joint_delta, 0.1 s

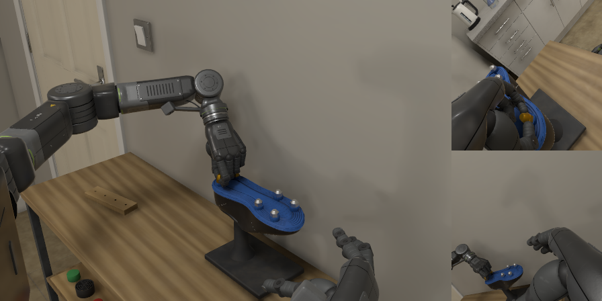R joints 38 38 -15 108 -76 53 -147, 463 -98 356, -21 95 -22, 93 27 25, 96, tips 15 -12 123, 21 106 124, 4 106 125, -13 107 122, -28 104 102. L joints 97 67 -94 70 129 -86 -83, 465 418 203, 0 -1 -100, -10 100 -1, 4, tips 18 -33 106, 19 -60 108, 7 -44 64, -10 -41 57, -21 -40 52. Torso joints 304. Base. Camera 246 -623 785, 20 88 -43, 97 -24 -6

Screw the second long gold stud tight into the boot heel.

R500500500500500500500500 L499499500500501500500497t499499499i500502499m500500503r499498501l500500501 B500500500
